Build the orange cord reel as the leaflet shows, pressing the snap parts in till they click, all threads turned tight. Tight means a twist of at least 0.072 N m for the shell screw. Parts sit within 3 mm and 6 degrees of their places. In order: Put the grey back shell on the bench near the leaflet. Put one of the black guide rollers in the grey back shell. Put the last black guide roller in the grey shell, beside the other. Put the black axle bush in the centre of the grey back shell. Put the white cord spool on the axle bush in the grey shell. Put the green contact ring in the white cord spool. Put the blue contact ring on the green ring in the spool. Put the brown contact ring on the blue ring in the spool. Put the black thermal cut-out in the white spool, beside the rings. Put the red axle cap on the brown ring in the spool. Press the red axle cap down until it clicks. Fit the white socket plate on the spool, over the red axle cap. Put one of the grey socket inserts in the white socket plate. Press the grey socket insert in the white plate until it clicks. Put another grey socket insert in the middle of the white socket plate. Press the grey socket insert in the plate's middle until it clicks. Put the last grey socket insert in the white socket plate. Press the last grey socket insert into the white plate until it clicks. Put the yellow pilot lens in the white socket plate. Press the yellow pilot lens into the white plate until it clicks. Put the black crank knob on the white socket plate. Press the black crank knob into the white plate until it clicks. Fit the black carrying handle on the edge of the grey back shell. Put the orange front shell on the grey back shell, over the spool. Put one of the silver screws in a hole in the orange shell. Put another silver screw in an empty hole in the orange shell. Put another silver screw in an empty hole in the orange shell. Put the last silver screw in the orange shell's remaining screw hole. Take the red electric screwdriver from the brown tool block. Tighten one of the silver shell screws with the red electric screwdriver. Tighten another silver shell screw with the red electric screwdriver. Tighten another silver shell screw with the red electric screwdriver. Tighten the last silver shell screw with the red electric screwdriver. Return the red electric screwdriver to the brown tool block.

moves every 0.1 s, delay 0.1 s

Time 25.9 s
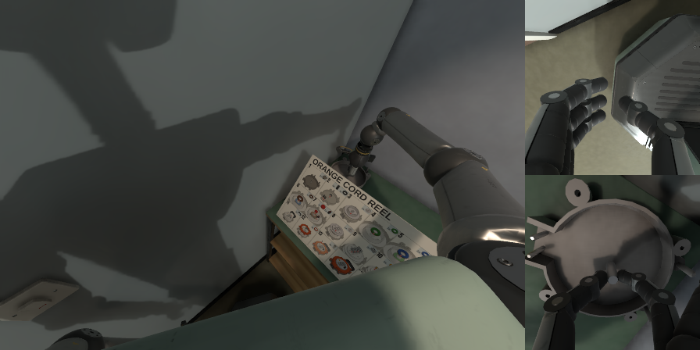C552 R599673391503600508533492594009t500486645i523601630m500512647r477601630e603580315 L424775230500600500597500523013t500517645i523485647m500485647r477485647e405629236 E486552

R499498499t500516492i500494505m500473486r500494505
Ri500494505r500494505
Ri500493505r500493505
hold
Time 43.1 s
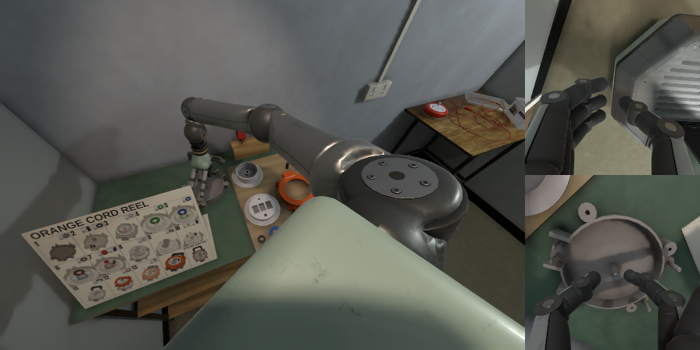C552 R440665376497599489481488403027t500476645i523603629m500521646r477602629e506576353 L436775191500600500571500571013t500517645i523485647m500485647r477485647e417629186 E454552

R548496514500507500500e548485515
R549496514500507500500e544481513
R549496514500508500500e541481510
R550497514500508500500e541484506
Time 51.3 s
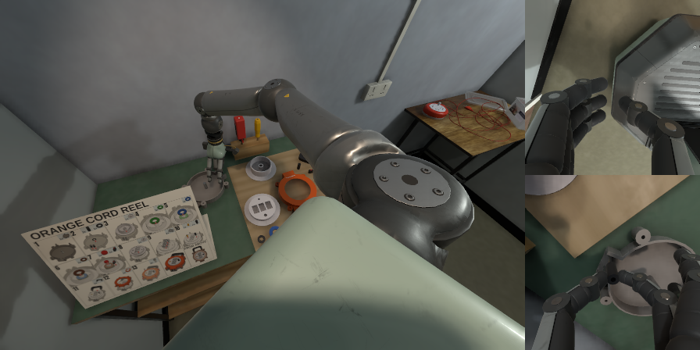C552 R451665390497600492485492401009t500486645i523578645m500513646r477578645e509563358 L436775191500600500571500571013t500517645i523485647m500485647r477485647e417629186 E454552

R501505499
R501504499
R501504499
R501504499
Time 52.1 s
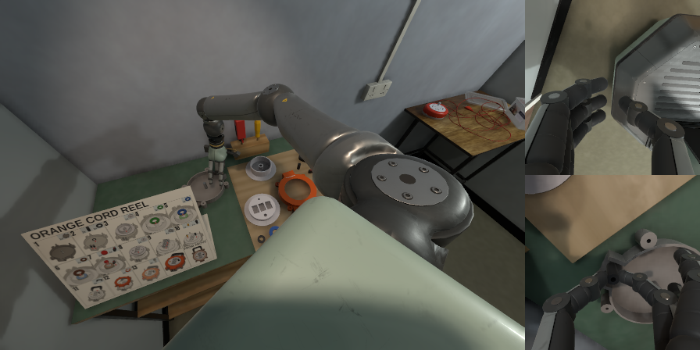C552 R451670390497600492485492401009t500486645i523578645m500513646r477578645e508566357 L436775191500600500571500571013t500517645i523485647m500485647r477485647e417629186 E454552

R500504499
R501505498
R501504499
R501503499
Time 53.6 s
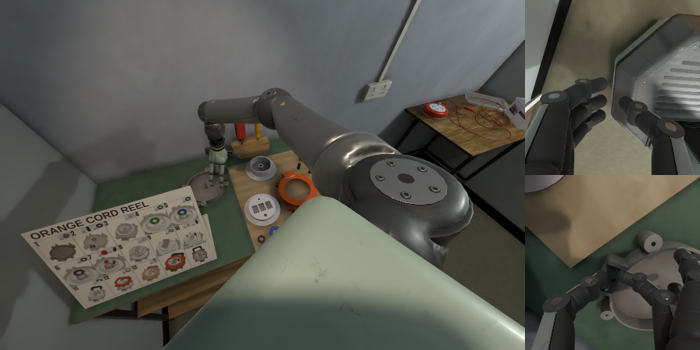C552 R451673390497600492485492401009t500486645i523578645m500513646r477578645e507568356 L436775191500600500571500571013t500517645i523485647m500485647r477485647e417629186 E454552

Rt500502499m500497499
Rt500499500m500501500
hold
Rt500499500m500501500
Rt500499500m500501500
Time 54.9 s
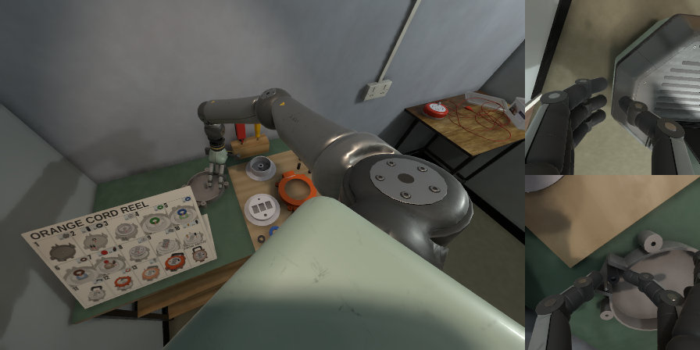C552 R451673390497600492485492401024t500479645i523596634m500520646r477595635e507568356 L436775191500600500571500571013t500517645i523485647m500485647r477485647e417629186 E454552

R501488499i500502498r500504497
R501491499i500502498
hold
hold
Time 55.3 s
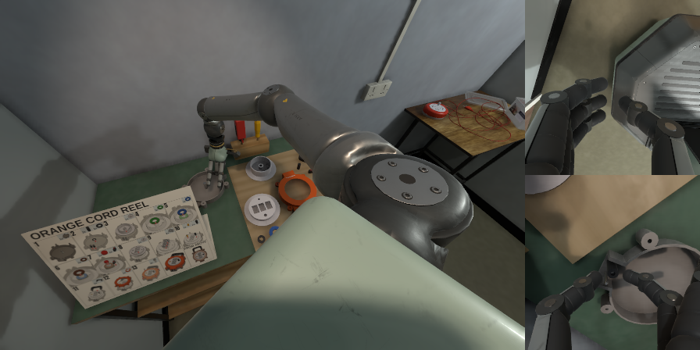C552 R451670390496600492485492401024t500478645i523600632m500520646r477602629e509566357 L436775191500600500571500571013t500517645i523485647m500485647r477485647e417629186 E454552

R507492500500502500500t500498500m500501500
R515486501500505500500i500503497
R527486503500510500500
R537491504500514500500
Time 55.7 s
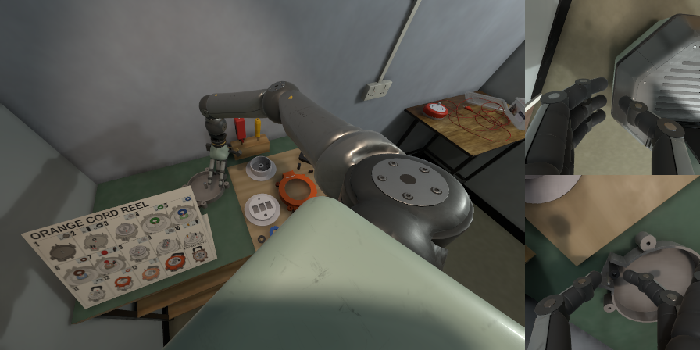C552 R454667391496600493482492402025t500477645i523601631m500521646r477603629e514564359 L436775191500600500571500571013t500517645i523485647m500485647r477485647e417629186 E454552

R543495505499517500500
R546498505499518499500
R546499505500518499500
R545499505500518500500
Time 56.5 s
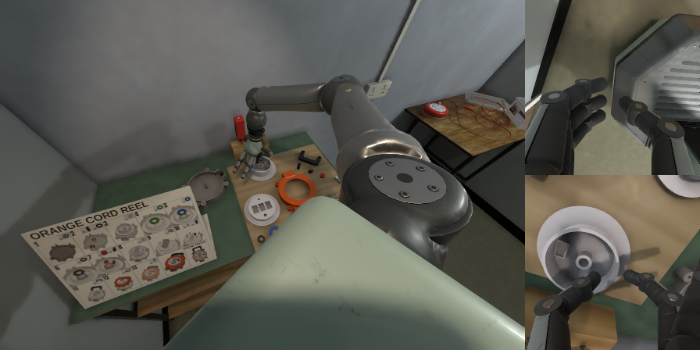C552 R492665396494600495435492425027t500477645i523600631m500521646r477603629e551562361 L436775191500600500571500571013t500517645i523485647m500485647r477485647e416629186 E454552

R544499505499518500500
R545499506499518500500
R545499505500518500500
R545498504500518500500
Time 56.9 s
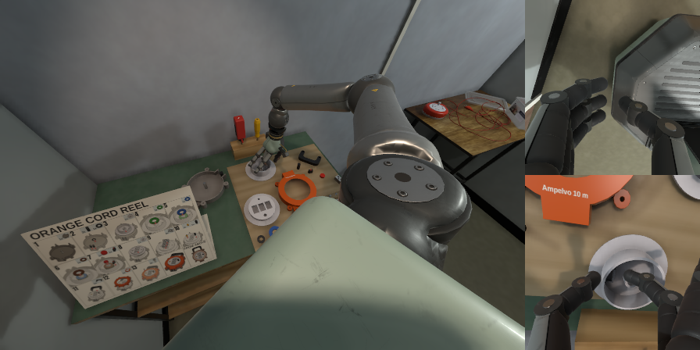C552 R511665399493600496416492446027t500477645i523600631m500521646r477603629e566561357 L436775191500600500571500571013t500517645i523485647m500485647r477485647e416629186 E454552

R545498505500518500500
R544499505499517500500
R540500504499516500500
R535503503500514499500
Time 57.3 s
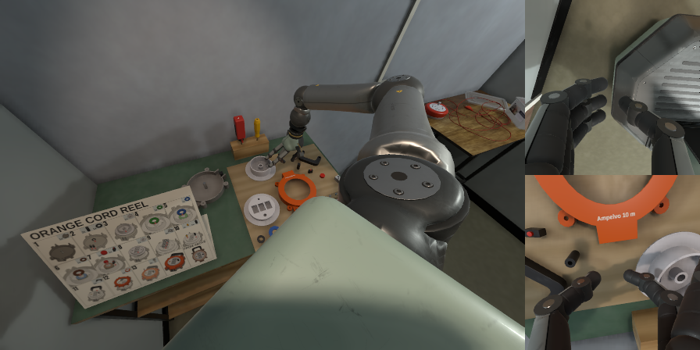C552 R531665402492600497405491471027t500477645i523600631m500521646r477603629e578559352 L435775191500600500571500571013t500517645i523485647m500485647r477485647e416629186 E454552

R524506503500511499500
R514507501500508500500
R506505500
R502501499
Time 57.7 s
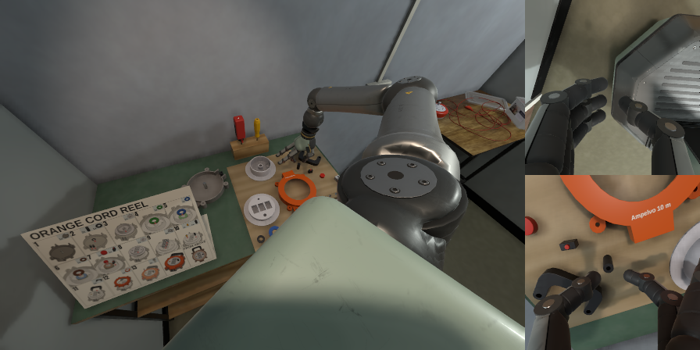C552 R542668404492600498401492488027t500477645i523600631m500521646r477603629e582558350 L435775191500600500571500571013t500517645i523485647m500485647r477485647e416629186 E454552

hold
hold
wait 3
R499499498
hold
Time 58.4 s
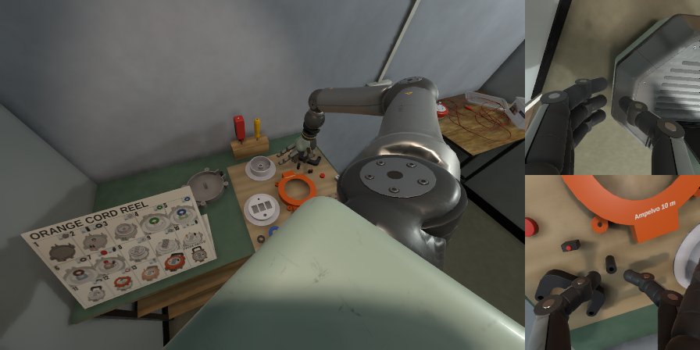C552 R543668404492600498401492489027t500477645i523600631m500521646r477603629e582558349 L435775191500600500571500571013t500517645i523485647m500485647r477485647e416629186 E454552

hold
R500498499
hold
R500502499
R501508498500501500500
R501511498
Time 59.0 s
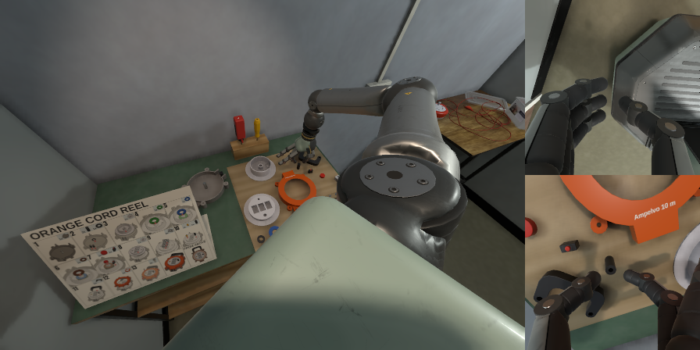C552 R543669404492600498401492489027t500477645i523600631m500521646r477603629e582559350 L435775191500600500571500571013t500517645i523485647m500485647r477485647e416629186 E454552

R500510499
R500507498
hold
hold
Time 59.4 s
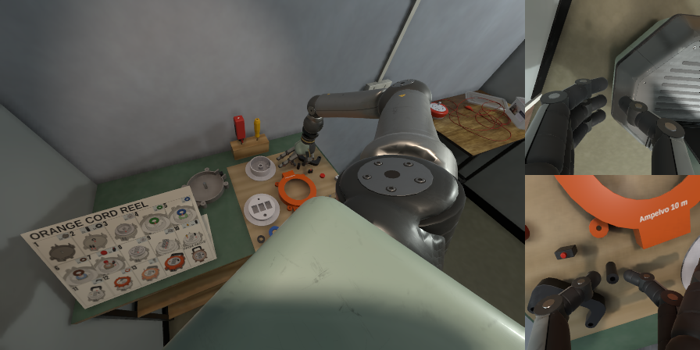C552 R543674403492600498401492490027t500477645i523600631m500521646r477603629e580560350 L435775191500600500571500571013t500517645i523485647m500485647r477485647e416629186 E454552

hold
Rt500502500i500502498m500499500
Rt500505500m500496500
hold
R500499499t500505500m500496500
Rt500505500m500496500
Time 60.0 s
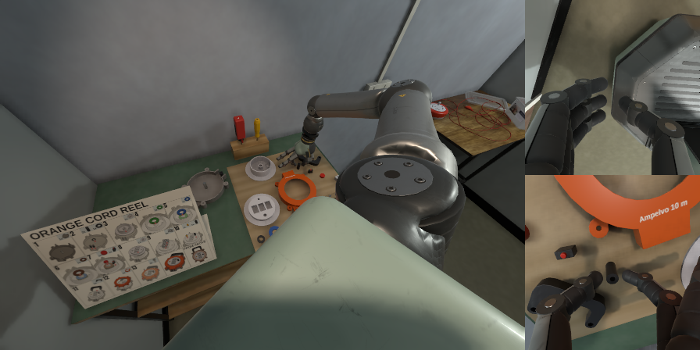C552 R543673403492600498401492490021t500480645i523600632m500519646r477603629e580560350 L435775191500600500571500571013t500517645i523485647m500485647r477485647e416629186 E454552

Rt500505500m500496500
Rt500505500m500496500
Rt500505500m500495500
Rt500502499m500497499
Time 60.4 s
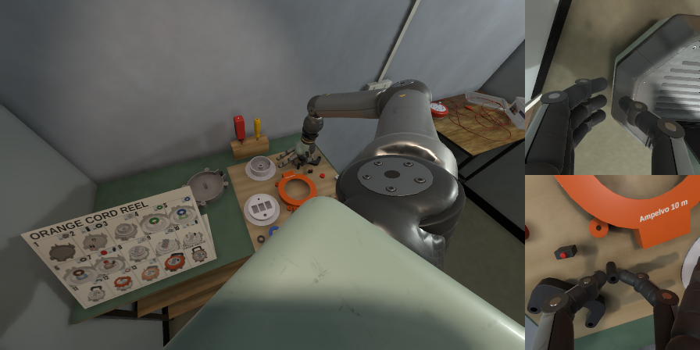C552 R543674403492600498401492490012t500485645i523599632m500515647r477603629e580560350 L435775191500600500571500571013t500517645i523485647m500485647r477485647e416629186 E454552

Rt500504498i500501499m500492497r500498502
Rt500507496i500498502m500488494r500494505
Ri500495504m500487495
Rt500509497i500493505r500494505
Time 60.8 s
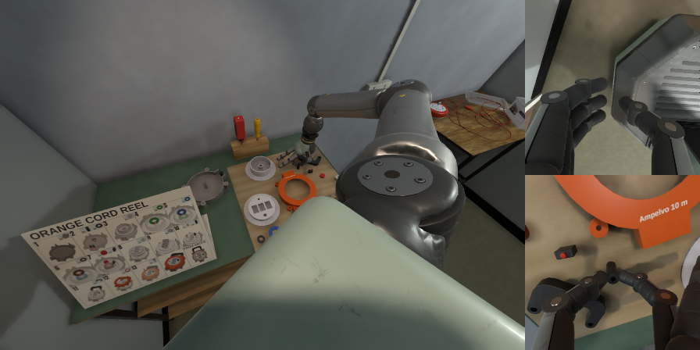C552 R543674403492600498401492490010t500485645i523598633m500513646r477599632e580560350 L435775191500600500571500571013t500517645i523485647m500485647r477485647e416629186 E454552

Ri500493505r500494505
Ri500494504r500494505
Rt500508497i500493504r500493505
hold
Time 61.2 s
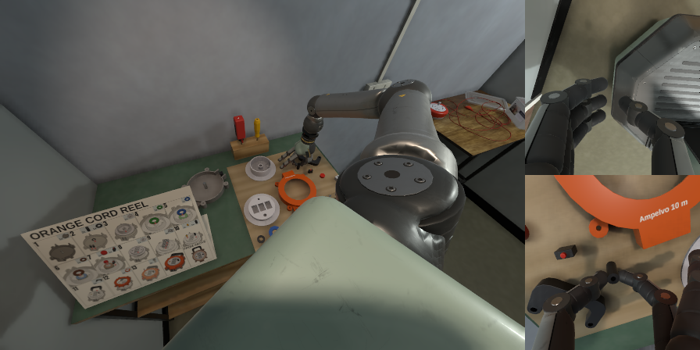C552 R543674403492600498401492490010t500486645i523590639m500514646r477593637e580560350 L435775191500600500571500571013t500517645i523485647m500485647r477485647e416629186 E454552

R500497499i500494503m500487495
R499490499i500494503r500497502
R497482498i500494503
R488477497500499500500
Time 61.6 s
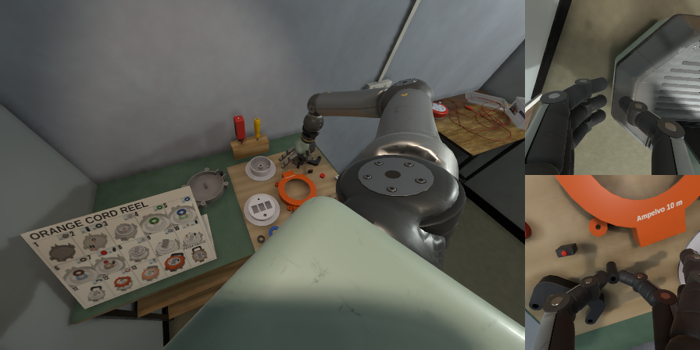C552 R542671403492600498401492490010t500486645i523583643m500514646r477588640e581560350 L435775191500600500571500571013t500517645i523485647m500485647r477485647e416629186 E454552

R475475496500498500500i500496502
R462480495500497500500
R452486494500496500500e478500513
R448492494500496500500
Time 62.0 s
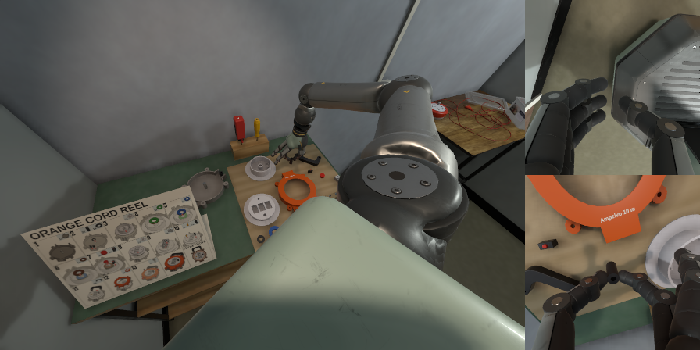C552 R529662402492600498401491486010t500486645i523579645m500514646r477587641e579558351 L435775191500600500571500571013t500517645i523485647m500485647r477485647e416629186 E454552

R447494494500496500500
R447496492500496500500
R446495493500496500500
R447496493500496500500
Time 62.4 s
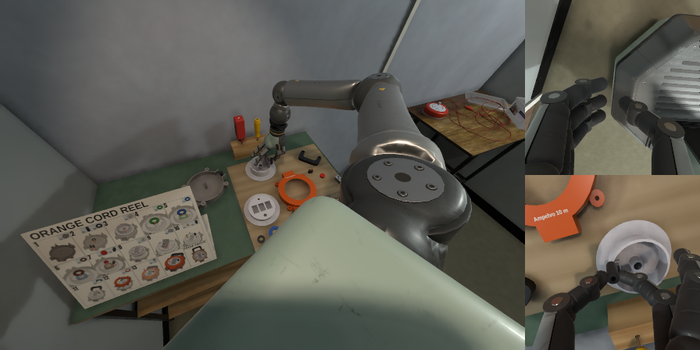C552 R506660399492600498402492480010t500486645i523578645m500514646r477587641e567560357 L436775191500600500571500571013t500517645i523485647m500485647r477485647e416629186 E454552

R447496493500496500500
R447495494500496500500
R447495494501496500500e455500506
R447496493501496500500
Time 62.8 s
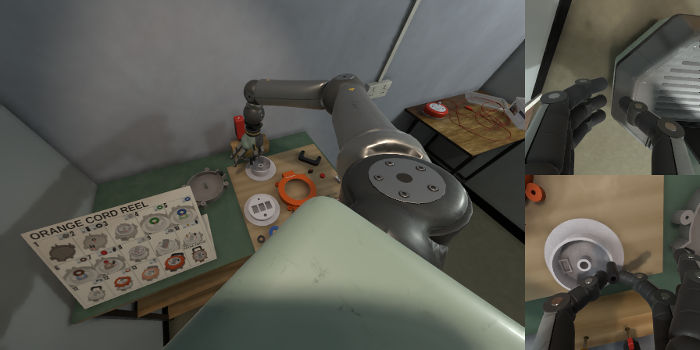C552 R483658397492600497404492474010t500486645i523578645m500514646r477587641e549562361 L436775191500600500571500571013t500517645i523485647m500485647r477485647e416629186 E454552

R447496493500496501500
R448497493500496501500
R450499494501496500500
R457504494501497500500
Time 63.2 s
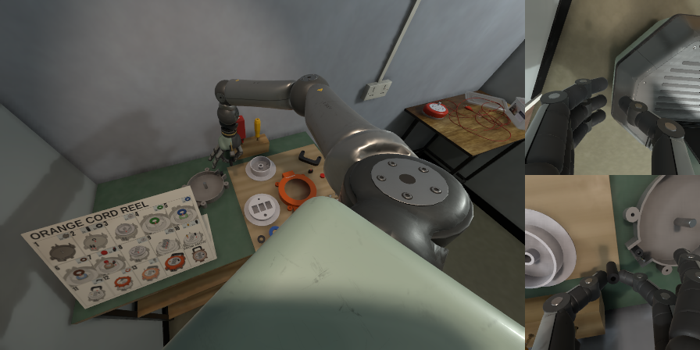C552 R460658395492600497406491468010t500486645i523578645m500514646r477587641e529563362 L436775191500600500571500571013t500517645i523485647m500485647r477485647e417629186 E454552

R466509495500497500500
R480512497
R490513498501499500500
R498509499
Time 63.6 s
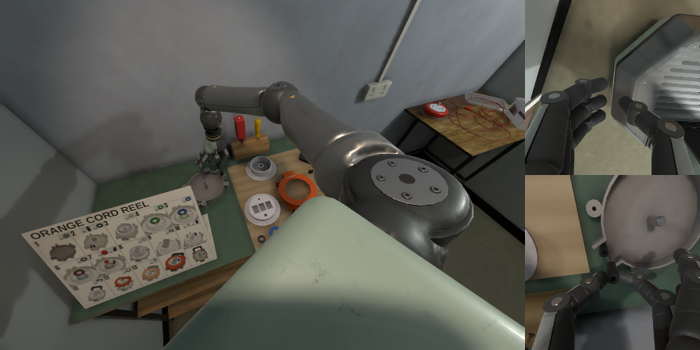C552 R447662393493600496407492465010t500486645i523578645m500514646r477587641e511565358 L436775191500600500571500571013t500517645i523485647m500485647r477485647e417629186 E454552

R500502499
hold
hold
R501500499
R502502500500499500500
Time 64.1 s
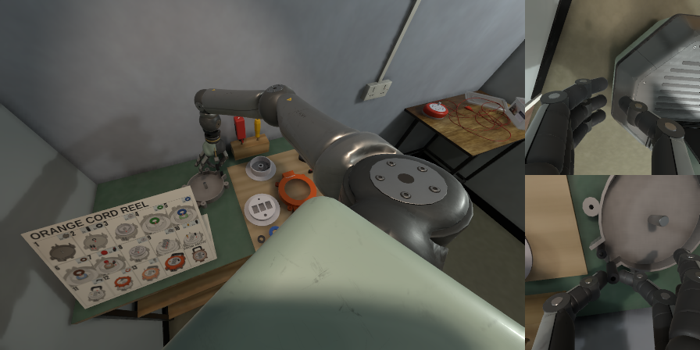C552 R446664393493600497407492464010t500486645i523578645m500514646r477587641e509566357 L436775191500600500571500571013t500517645i523485647m500485647r477485647e417629186 E454552

R502504500
R501504499501500500500
R501504499
R501504499
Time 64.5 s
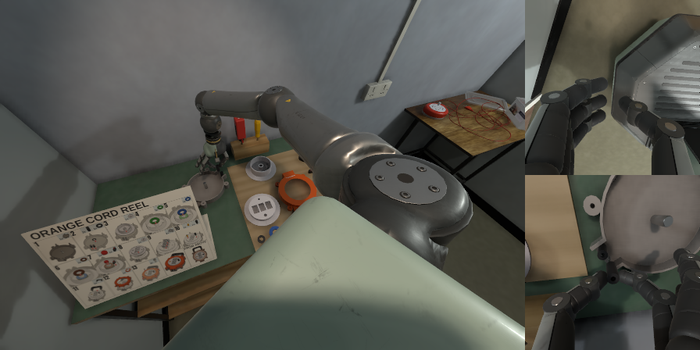C552 R447666394493600497407492463010t500486645i523578645m500514646r477587641e509567357 L436775191500600500571500571013t500517645i523485647m500485647r477485647e417629186 E454552

R501505499
R501505499
R501504498
R501504498
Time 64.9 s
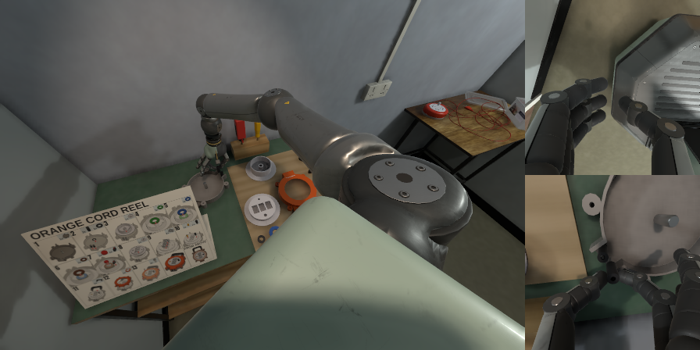C552 R447668394493600498407492464010t500486645i523578645m500514646r477587641e508569356 L436775191500600500571500571013t500517645i523485647m500485647r477485647e417629186 E454552

R500504499
R500504499
R501504499
R501504499
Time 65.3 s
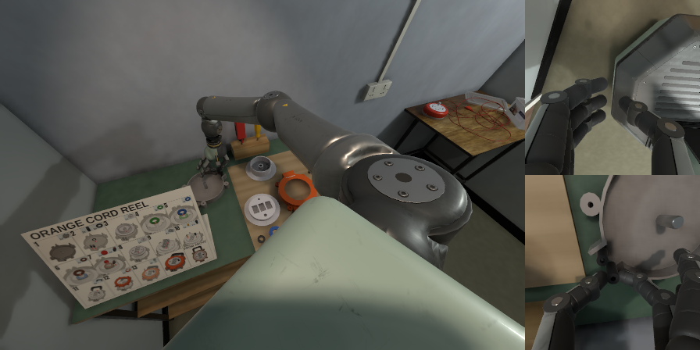C552 R446670394493600498407492464010t500486645i523578645m500514646r477587641e507570356 L436775191500600500571500571013t500517645i523485647m500485647r477485647e417629186 E454552

R501504499
R501504499
R501503499
hold
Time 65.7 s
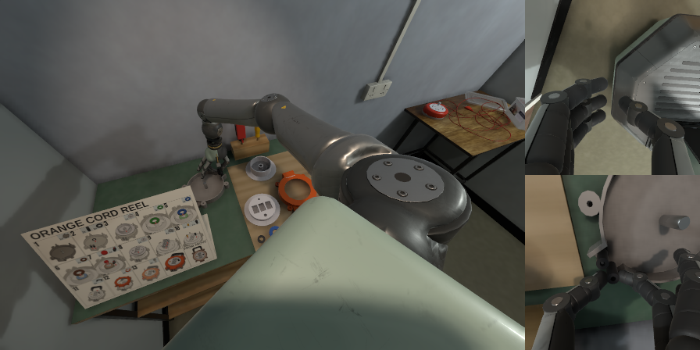C552 R447673394493600498407492464009t500486645i523578645m500513646r477587641e507571355 L436775191500600500571500571013t500517645i523485647m500485647r477485647e417629186 E454552

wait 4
R502499499
hold
hold
hold
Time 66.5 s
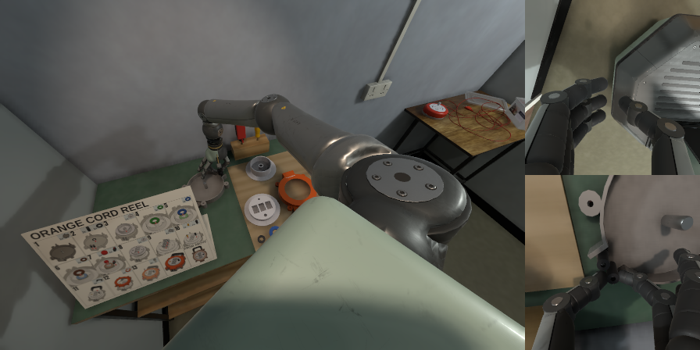C552 R447673394493600498407492464009t500486645i523578645m500513646r477587641e507571355 L436775191500600500571500571013t500517645i523485647m500485647r477485647e417629186 E454552

Rt500504499m500493498
Rt500499500m500499500
Rm500501500
hold
Rt500499500m500501500
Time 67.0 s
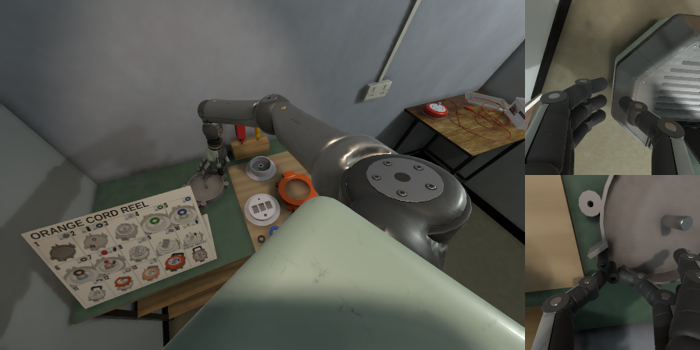C552 R447673394493600498407492464012t500484645i523578645m500515647r477587641e507571355 L436775191500600500571500571013t500517645i523485647m500485647r477485647e417629186 E454552

Rm500501500
Rt500494500i500502499m500505500r500501499
Ri500513493m500506500r500508494
Ri500514492m500506500
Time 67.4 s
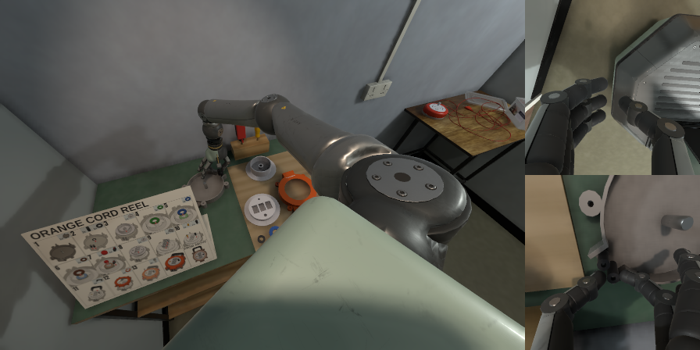C552 R447673394493600498407492464017t500482645i523579645m500517647r477587641e507571355 L436775191500600500571500571013t500517645i523485647m500485647r477485647e417629186 E454552

Ri500514492m500503500r500510492
Ri500513491m500501500r500510492
Ri500511492m500499500
hold
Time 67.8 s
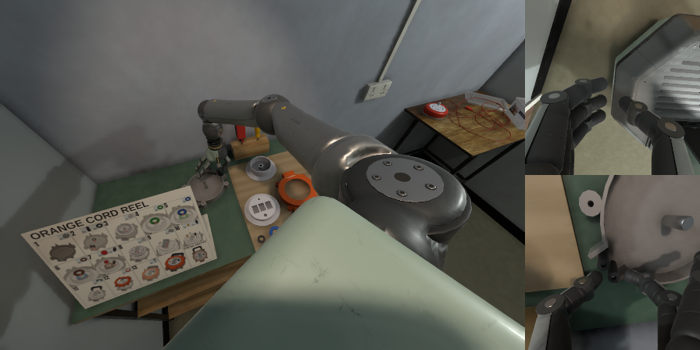C552 R447673394493600498407492464025t500479645i523597634m500521647r477599632e507571355 L436775191500600500571500571013t500517645i523485647m500485647r477485647e417629186 E454552

Ri500504496
R501496498i500503497r500501499
R501490498i500503497r500501499
R501489499i500503498
hold
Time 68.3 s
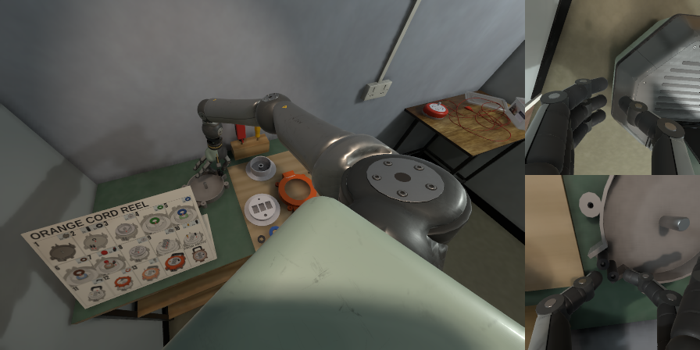C552 R447672393493600498407492464024t500478645i523599632m500520647r477602630e508571356 L436775191500600500571500571013t500517645i523485647m500485647r477485647e417629186 E454552

Ri500503497
hold
hold
R504492494500498500500t500496500m500503500
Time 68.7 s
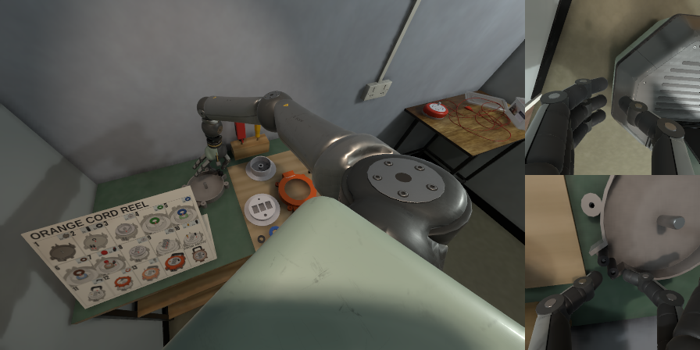C552 R447670394493600498407492464024t500478645i523602630m500520647r477602629e508570356 L436775191500600500571500571013t500517645i523485647m500485647r477485647e417629186 E454552

R508486487500496500500t500493500m500507500
R514487479500493500500t500492500m500508500
R519493471500490499500e531493508
R523497464500487499500e531493508
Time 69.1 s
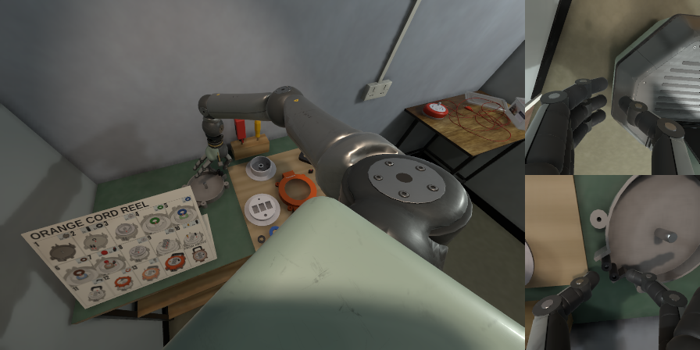C552 R450666389493600497410493458034t500474645i523603629m500525647r477602629e516568359 L436775191500600500571500571013t500517645i523485647m500485647r477485647e417629186 E454552

R525500459499486499500
R527501458499485499500
R527502458500485500500
R527502458500485500500
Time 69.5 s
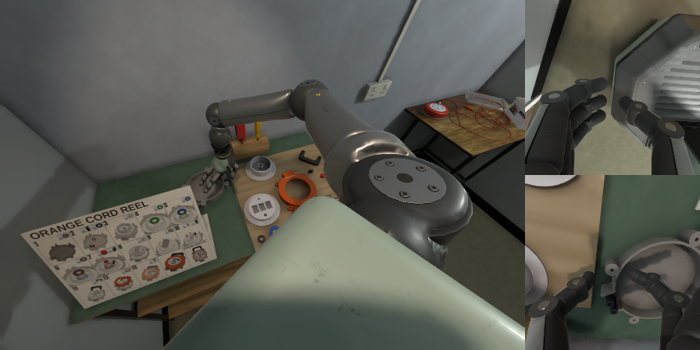C552 R461666372495600496420494440040t500470645i523603629m500528647r477602629e531566362 L436775191500600500571500571013t500517645i523485647m500485647r477485647e416629186 E454552

R526501458500485499500
R526502458500485499500
R527502457499484499500
R527502457499484499500e515498499
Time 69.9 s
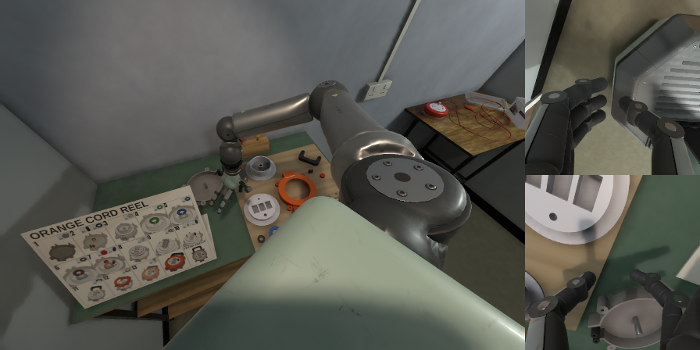C552 R472667354496600496437495423040t500470645i523603629m500528647r477602629e543566361 L436775191500600500571500571013t500517645i523485647m500485647r477485647e416629186 E454552

R526502458500485499500
R526501458501485500500
R526502458500485500500
R526502458500485499500
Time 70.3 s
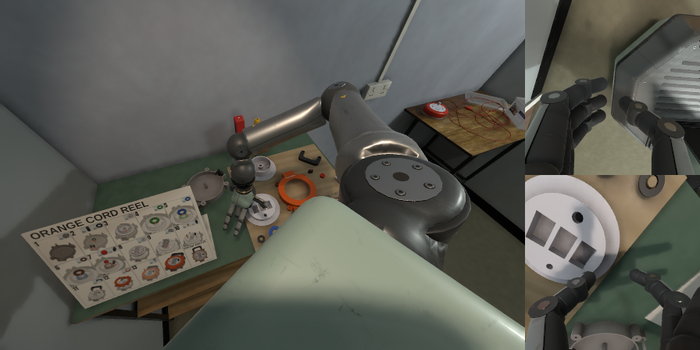C552 R484668335498600496456495410040t500470645i523603629m500528647r477602629e549567361 L436775191500600500571500571013t500517645i523485647m500485647r477485647e417629186 E454552

R524502462500486499500
R521504467500488500500
R517505473500490500500
R512507481500492500500
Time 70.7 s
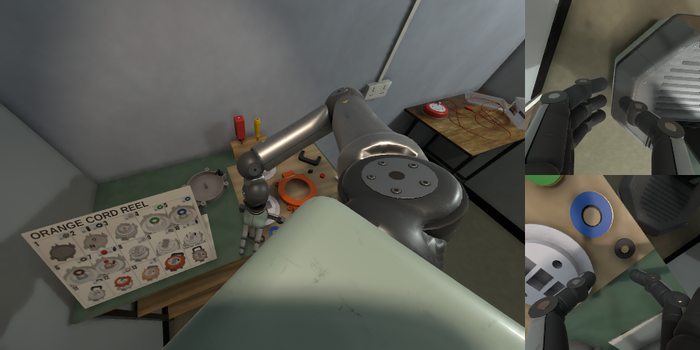C552 R494669319499600496477496403040t500470645i523603629m500528647r477602629e552570360 L436775191500600500571500571013t500517645i523485647m500485647r477485647e416629186 E454552

R508509488500495500500
R504506494500498499500
hold
R500499499500500500500
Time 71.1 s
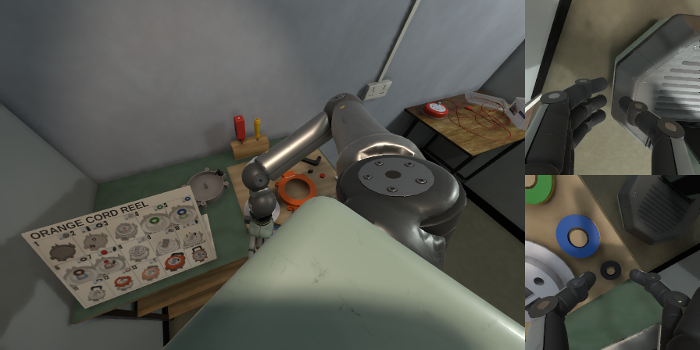C552 R498672313500600496485496401040t500470645i523603629m500528647r477602629e551573359 L436775191500600500571500571013t500517645i523485647m500485647r477485647e416629186 E454552

hold
R500500499
R499505500
R499510501501500501500e498502500
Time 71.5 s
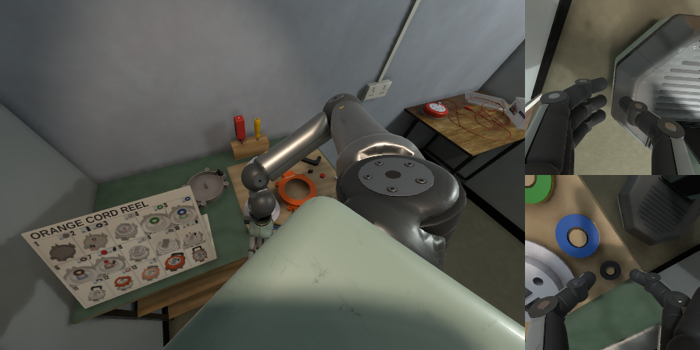C552 R498673313500600496485496401040t500470645i523603629m500528647r477602629e551573359 L436775191500600500571500571013t500517645i523485647m500485647r477485647e416629186 E454552

R499511501
R499509500
R501505499
hold
